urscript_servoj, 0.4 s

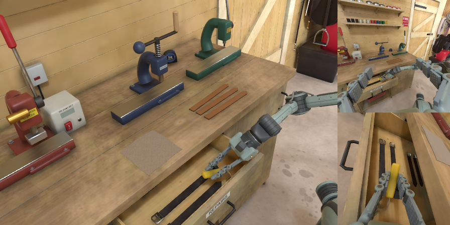R joints 48 38 -50 110 -150 72 17, 677 -114 814, 74 18 -65, 48 -81 32, 23. L joints 67 51 1 107 -59 83 7, 438 195 1271, 30 -94 -15, -92 -33 23, 116. Torso joints 290. Camera 759 574 1582, 6 -80 -59, -100 -2 -8
servoj([0.8407, 0.6554, -0.8734, 1.9235, -2.6267, 1.2551, 0.2916]) # right
rq_move(205) # right
servoj([1.1733, 0.8869, 0.0196, 1.8760, -1.0348, 1.4518, 0.1267]) # left
rq_move(0) # left
set_torso([0.290])

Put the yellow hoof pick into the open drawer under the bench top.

servoj([0.9281, 0.5890, -0.8858, 1.7657, -2.4517, 1.3262, 0.1833]) # right
rq_move(254) # right
